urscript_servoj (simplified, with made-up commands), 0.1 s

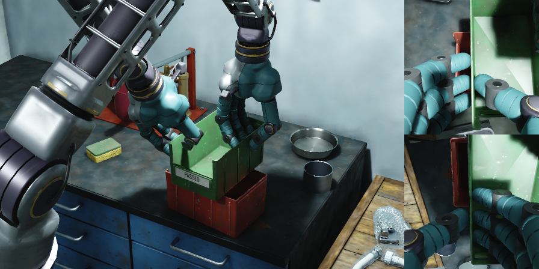R joints 7 37 -3 90 -22 50 -74, 734 -338 1097, 2 1 -100, 20 98 1, 1, tips 0 -17 232, 37 12 234, 0 13 234, -37 13 235. L joints -66 53 -37 116 -17 4 135, 662 -176 1091, 51 -9 -86, -20 -98 -1, 1, tips 0 18 232, 37 -13 235, 0 -12 234, -37 -11 234. Torso joints 230. Camera -675 -873 1985, 78 37 -50, 42 -91 -1
right: servoj([0.1145, 0.6507, -0.0591, 1.5753, -0.3895, 0.8757, -1.2930])
right: rq_move(254)
right: set_thumb([0.000, -0.017, 0.232])
right: set_index([0.037, 0.012, 0.234])
right: set_middle([0.000, 0.013, 0.234])
right: set_ring([-0.037, 0.013, 0.235])
left: servoj([-1.1496, 0.9296, -0.6538, 2.0159, -0.3053, 0.0623, 2.3567])
left: rq_move(254)
left: set_thumb([0.000, 0.018, 0.232])
left: set_index([0.037, -0.013, 0.235])
left: set_middle([0.000, -0.012, 0.234])
left: set_ring([-0.037, -0.011, 0.234])
set_torso([0.230])

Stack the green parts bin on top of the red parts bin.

right: servoj([0.1007, 0.6361, -0.0722, 1.5777, -0.3783, 0.8857, -1.2996])
right: rq_move(249)
right: set_thumb([0.000, -0.018, 0.231])
right: set_index([0.037, 0.015, 0.234])
right: set_middle([0.000, 0.016, 0.234])
right: set_ring([-0.037, 0.014, 0.235])
left: servoj([-1.1616, 0.9049, -0.6590, 2.0240, -0.3072, 0.0796, 2.3507])
left: rq_move(248)
left: set_thumb([0.000, 0.021, 0.232])
left: set_index([0.037, -0.014, 0.235])
left: set_middle([0.000, -0.013, 0.234])
left: set_ring([-0.037, -0.014, 0.234])
